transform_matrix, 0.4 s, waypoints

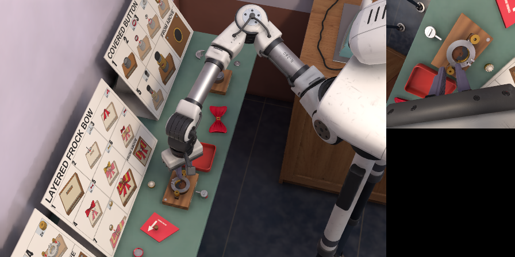R 566 265 53, 0 -1 -100, 40 92 -1, 21. Base. Camera -22 979 1550, 36 -46 -81, -81 -59 -2
matrix: -0.919 0.395 -0.005 0.566 0.395 0.919 -0.005 0.265 0.002 -0.007 -1.000 0.053; gripper: 0.021
base: 0.000 0.000 0.000

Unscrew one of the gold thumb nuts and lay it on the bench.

matrix: -0.489 0.872 -0.003 0.566 0.872 0.489 -0.006 0.266 -0.004 -0.006 -1.000 0.052; gripper: 0.000
